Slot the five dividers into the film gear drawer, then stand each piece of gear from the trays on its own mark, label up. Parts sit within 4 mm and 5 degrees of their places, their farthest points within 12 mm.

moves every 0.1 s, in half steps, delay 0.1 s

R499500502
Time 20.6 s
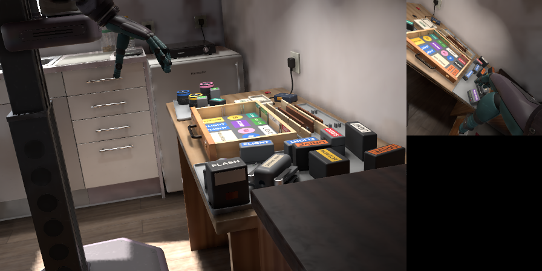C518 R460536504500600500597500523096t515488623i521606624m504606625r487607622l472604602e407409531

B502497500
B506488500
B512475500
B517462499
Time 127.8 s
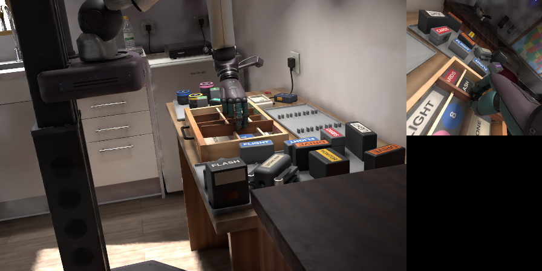C518 R520591553499600495512496401000t515538624i524554625m505554625r490543557l478542552e510466537

R498540499
R498532499
hold
R499512498
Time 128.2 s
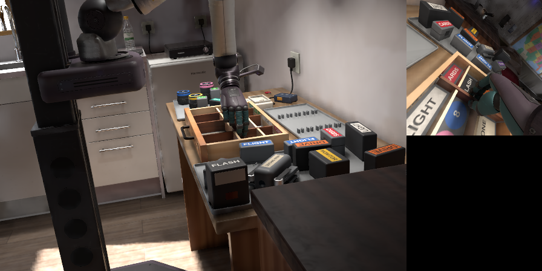C518 R520596554498600495513495401000t515539624i524554625m505554625r490543557l478542552e512471539

hold
hold
R498508499t504520492i498490496m500490495r500500499
R498506499t501507498i499497499m500497499
R498502499t500499500i500501500m500501500r500500501
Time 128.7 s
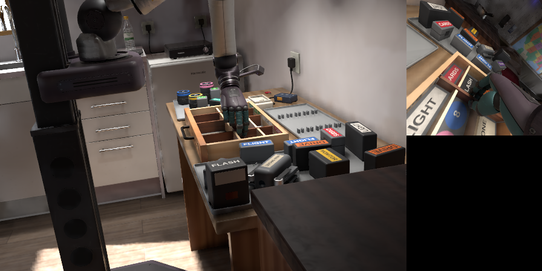C518 R520597553498600495513495401001t514538624i524553625m504554625r490543556l478542551e512471539

R498496499t500497500i500504500m500503500r500500501
R499482498t500496500i500505500m500505500
R501464498t501484499i502519500m500518500r500498503l501498502
R516438489t501473499i500527500m501528499r500498504l500499502
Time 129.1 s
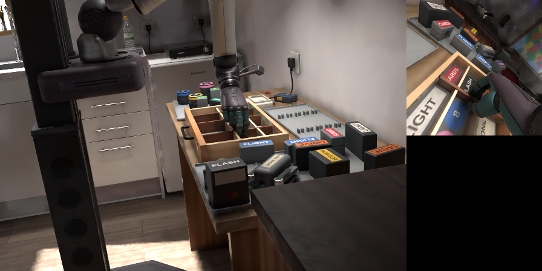C518 R520595553498600495512495401014t514532624i524561625m505561625r490542558l478541552e512470538

R534422475t501466500i499530501m501535500r500499503l500498505
R566424455502500499500t500471500i499526500m501529500r500498503
R596438436i499518499r500498503
R617458424504502499500i500510499m501507500r500499503l500500502e481482435
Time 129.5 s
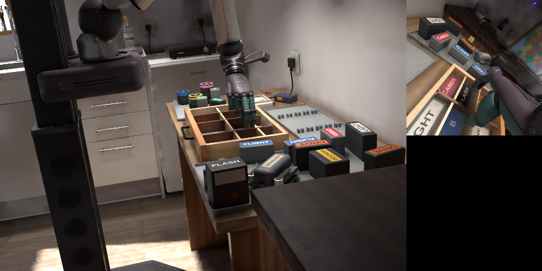C518 R528584548498600496512496401086t515496624i524596626m506598625r491539562l478539557e507461532

R627470416e488500439
R631478413r500500502l501500502
R632482411503500497500r500500502
R632484411
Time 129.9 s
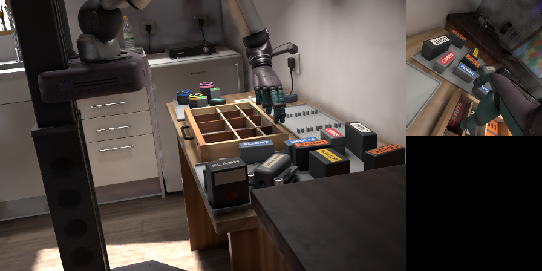C518 R545581538498600497512497401091t515494624i524600625m506600625r491539565l479539558e505461525

R633488413503500497500r500501501l500500501
R627496416
R617502422503502497500
R595512434
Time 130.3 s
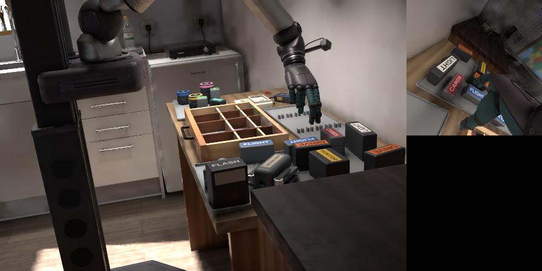C518 R566579525498600499511499401091t515494624i524600625m506600625r491540566l479539559e507465519

R571516452
R545522468
R526522482
hold
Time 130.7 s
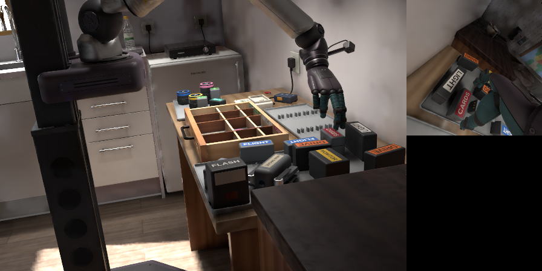C518 R577582517499600500511500401091t515494624i524600625m506600625r491540566l479539560e509473516

R505508496
hold
hold
hold
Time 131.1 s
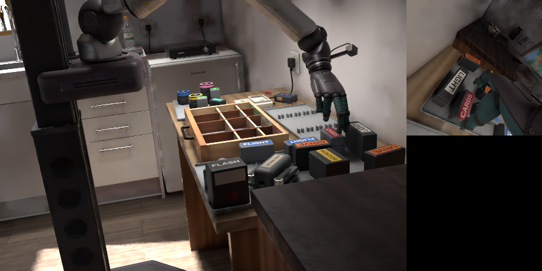C518 R578584516499600500511500401091t515494624i524600625m506600625r491540566l479539560e510475516

R498514507
R495528512
R495540512
R496542507t500506500i500495500m500495500
R497534503
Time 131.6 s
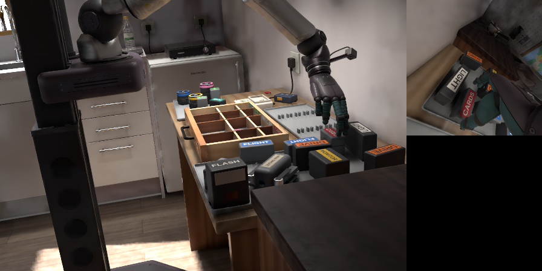C518 R578588518500600500511500401091t515494624i524600625m506600625r491540566l479539560e512479518

R498522501t500505500i500495500m500495500
Rt500505500i500496500m500495500
Rt500503500i500495500m500495500
Rt500502500i500499500m500499500
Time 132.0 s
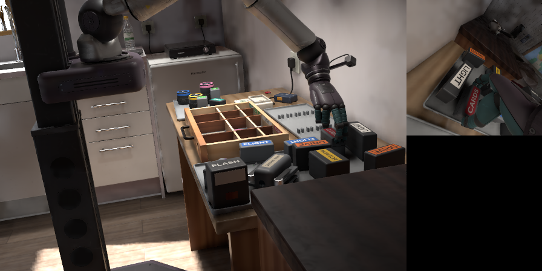C518 R578591518500600500511500401079t515499624i523594625m506594625r491540566l479539560e513481518

Rt500509501i500498500m500498500r499500499l500500499
Rt501516501i500496501m500495500r500500497l500500497
Rt501519501i500493501m500493500l501500497
R498498499i500492501m500492500r500500497
R498486499t501518500i499491500m500491499r500500497l501501498
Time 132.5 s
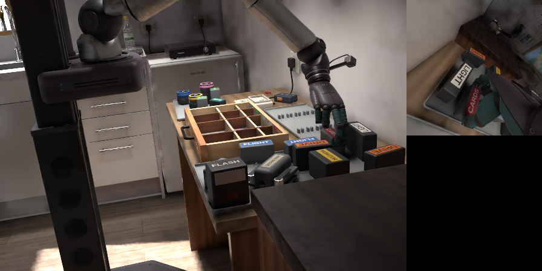C518 R578591518500600500511500401077t515501624i524594625m506594625r491540563l479539557e513481518

R496468501l500500498
R491438505i499491501m500491500r500500497l500500498
R479412514r500500497l500500498
R455396530
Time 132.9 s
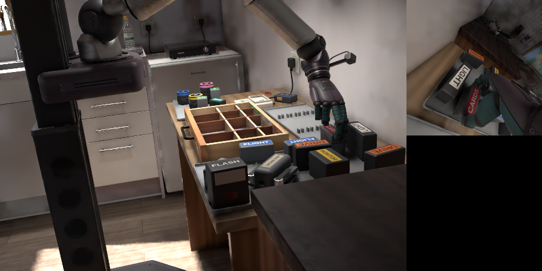C518 R578586518500600500511500401077t515501624i523593625m506593625r491540560l479540555e511475517

R429396548500498500500r500501498l500501498
R401416567
R382444579
R369474587498496501500t500517500r499501498l500501498
